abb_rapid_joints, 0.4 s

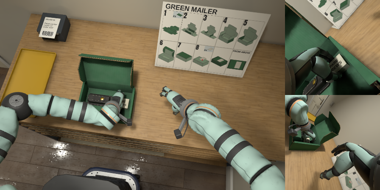R joints 123 92 -130 120 112 -18 -1, 475 -262 189, 13 12 -98, 75 64 17, 68, tips 12 -1 105, 18 80 105, 4 79 105. L joints 85 18 -92 88 62 -90 130, 505 -63 20, 10 0 -99, -99 0 -10, 39, tips 13 -12 104, 18 -63 105, 3 -64 105. Torso joints 260. Base. Camera 214 -200 950, 34 5 -94, 14 -99 0
T_ROB_R: MoveAbsJ [122.7,92.3,-130.4,119.5,112.1,-18.4,-0.7], vmax, fine, tool0;
T_ROB_R: g_MoveTo 67.8;
T_ROB_R: Set_thumb [12.4,-0.9,104.6];
T_ROB_R: Set_index [17.8,79.6,105.4];
T_ROB_R: Set_middle [3.6,79.4,105.2];
T_ROB_L: MoveAbsJ [85.4,17.8,-92.1,88.2,61.7,-90.3,130.0], vmax, fine, tool0;
T_ROB_L: g_MoveTo 39.2;
T_ROB_L: Set_thumb [12.6,-11.9,104.4];
T_ROB_L: Set_index [18.1,-63.3,105.3];
T_ROB_L: Set_middle [3.2,-64.1,104.7];
Set_torso [259.9];
Set_base [0.0,0.0,0.0];

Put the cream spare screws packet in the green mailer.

T_ROB_R: g_MoveTo 67.5;
T_ROB_R: Set_thumb [12.5,-0.4,104.2];
T_ROB_R: Set_index [17.8,79.7,105.3];
T_ROB_R: Set_middle [3.6,79.5,105.2];
T_ROB_L: MoveAbsJ [85.4,17.8,-92.2,88.2,61.4,-90.3,130.2], vmax, fine, tool0;
T_ROB_L: g_MoveTo 42.2;
T_ROB_L: Set_thumb [12.6,-10.9,104.4];
T_ROB_L: Set_index [18.1,-65.3,105.2];
T_ROB_L: Set_middle [3.2,-65.2,104.8];
